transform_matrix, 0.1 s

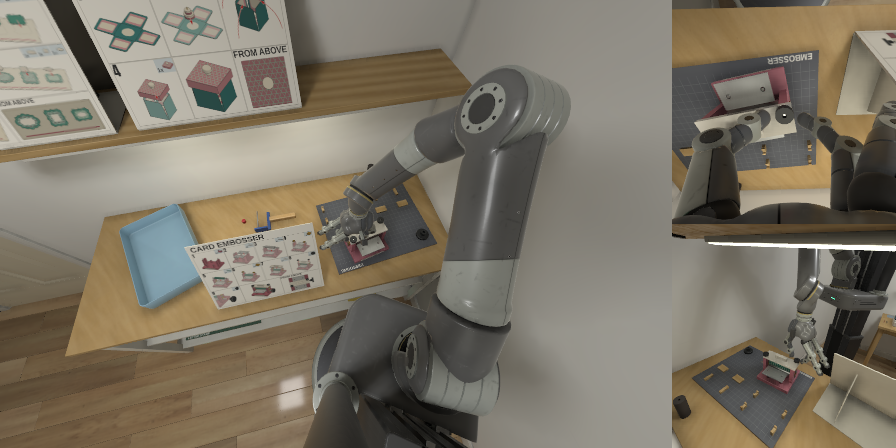R 409 256 152, -1 1 -100, -48 88 1, 36, tips 0 -31 176, 30 123 158, 0 29 178, -30 125 157. Base. Head 20 61. Camera 2 180 979, 46 17 -87, 35 -94 0
matrix: -0.876 -0.482 -0.011 0.409 -0.482 0.876 0.008 0.256 0.006 0.012 -1.000 0.152; gripper: 0.036; thumb: 0.000 -0.031 0.176; index: 0.030 0.123 0.158; middle: 0.000 0.029 0.178; ring: -0.030 0.125 0.157
base: 0.000 0.000 0.000
head: 0.353 1.058

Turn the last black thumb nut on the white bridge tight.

matrix: -0.569 -0.823 -0.011 0.409 -0.823 0.568 0.014 0.256 -0.005 0.017 -1.000 0.151; gripper: 0.037; index: 0.030 0.125 0.158; ring: -0.030 0.124 0.157
